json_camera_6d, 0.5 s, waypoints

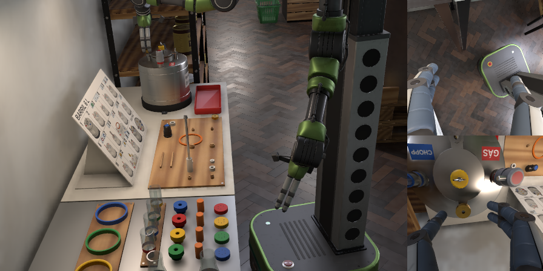R -240 -374 2018, 6 94 32, 5 32 -95, 74, tips 0 -61 146, 12 30 147, -12 30 147. L 259 169 1471, -20 74 65, 35 -56 75, 126, tips 0 75 145, 12 -74 147, -12 -74 147. Base. Camera 868, -6 -88 -47
{"right": {"position": [-0.240, -0.374, 2.018], "rotation": [0.997, -0.076, 0.026, 0.049, 0.319, -0.946], "gripper": 0.074, "thumb": [0.000, -0.061, 0.146], "index": [0.012, 0.030, 0.147], "middle": [-0.012, 0.030, 0.147]}, "left": {"position": [0.259, 0.169, 1.471], "rotation": [-0.915, -0.377, 0.146, 0.351, -0.562, 0.749], "gripper": 0.126, "thumb": [0.000, 0.075, 0.145], "index": [0.012, -0.074, 0.147], "middle": [-0.012, -0.074, 0.147]}, "base": [0.000, 0.000, 0.000]}

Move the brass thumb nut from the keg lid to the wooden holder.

{"right": {"position": [-0.240, -0.376, 2.029], "rotation": [0.992, -0.102, 0.075, 0.107, 0.358, -0.928], "gripper": 0.054, "thumb": [0.000, -0.043, 0.146], "index": [0.012, 0.027, 0.147], "middle": [-0.012, 0.027, 0.147]}, "left": {"position": [0.259, 0.169, 1.471], "rotation": [-0.914, -0.378, 0.145, 0.351, -0.562, 0.749], "gripper": 0.126, "thumb": [0.000, 0.075, 0.145], "index": [0.012, -0.074, 0.147], "middle": [-0.012, -0.074, 0.147]}, "base": [0.000, 0.000, 0.000]}
